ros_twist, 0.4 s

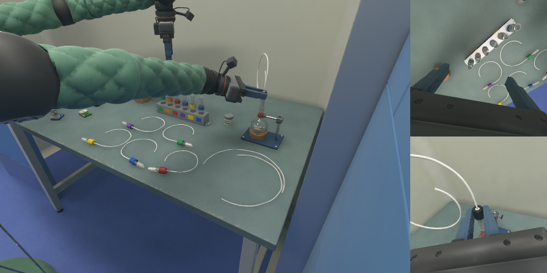R 1088 264 172, 97 -5 -25, -5 -100 0, 19. L 788 479 245, 0 0 -100, 0 -100 0, 110. Camera 840 -435 495, 7 82 -56, 100 -9 -1

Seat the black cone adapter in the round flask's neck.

right_twist: {linear: {x: 0.002, y: -0.001, z: -0.025}, angular: {x: 0.00, y: 0.00, z: 0.00}}
right_gripper: {position: 0.000}
left_twist: {linear: {x: 0.000, y: 0.000, z: 0.000}, angular: {x: 0.00, y: 0.00, z: 0.00}}
left_gripper: {position: 0.110}
